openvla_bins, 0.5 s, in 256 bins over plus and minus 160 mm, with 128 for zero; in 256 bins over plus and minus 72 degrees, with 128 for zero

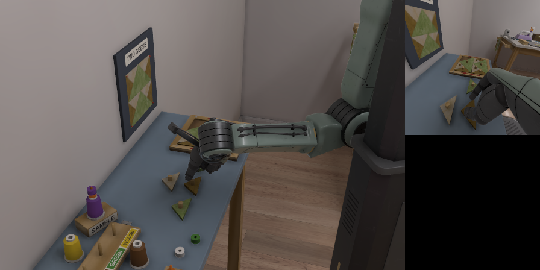R -23 97 1195, -40 67 63, 46 -44 77, 10, tips 19 36 149, 21 77 150, 8 53 89, -13 49 80. Base. Camera 1603, -1 -86 -52

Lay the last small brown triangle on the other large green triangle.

128 133 129 129 127 127 22 128 128 128 128 128 128 128 128 128 128 128 128 128 128 128
